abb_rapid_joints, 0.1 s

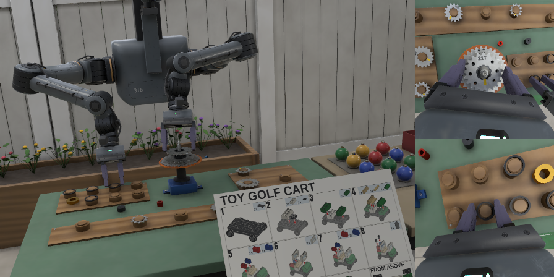R joints 98 45 -113 116 -60 -29 -24, 522 -210 31, 48 0 -88, 0 -100 0, 42. L joints 105 17 -102 92 -68 -11 -30, 592 13 148, 46 -12 -88, -27 -96 0, 84. Torso joints 340. Base. Camera 1991 -170 581, -94 19 -28, 21 97 -6
T_ROB_R: MoveAbsJ [98.3,45.3,-113.5,115.9,-60.3,-28.7,-24.1], vmax, fine, tool0;
T_ROB_R: g_MoveTo 41.8;
T_ROB_L: MoveAbsJ [104.7,16.7,-101.5,92.5,-68.1,-11.3,-29.8], vmax, fine, tool0;
T_ROB_L: g_MoveTo 84.3;
Set_torso [340.0];
Set_base [0.0,0.0,0.0];

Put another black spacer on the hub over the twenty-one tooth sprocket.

T_ROB_R: g_MoveTo 31.9;
T_ROB_L: MoveAbsJ [104.5,16.7,-101.6,92.5,-67.9,-11.5,-29.9], vmax, fine, tool0;
T_ROB_L: g_MoveTo 74.4;
